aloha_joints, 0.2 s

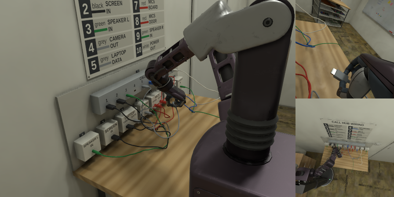R joints -29 140 -3 98 -66 80 -16, 387 -453 1013, 16 -11 -98, -83 -55 -7, 5, tips 14 26 91, 15 48 92, 6 37 53, -9 36 47, -18 35 43. Torso joints 626. Base. Camera 20 311 1422, 51 -77 -40, -84 -53 -5
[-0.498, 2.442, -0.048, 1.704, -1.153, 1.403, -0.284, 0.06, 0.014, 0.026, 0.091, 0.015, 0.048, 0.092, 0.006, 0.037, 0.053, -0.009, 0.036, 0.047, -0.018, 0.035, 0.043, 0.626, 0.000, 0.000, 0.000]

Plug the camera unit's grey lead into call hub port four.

[-0.438, 2.399, 0.041, 1.785, -1.427, 1.309, -0.443, 0.00, 0.017, 0.047, 0.076, 0.020, 0.026, 0.076, 0.006, 0.037, 0.053, -0.009, 0.036, 0.047, -0.018, 0.035, 0.043, 0.626, 0.000, 0.000, 0.000]
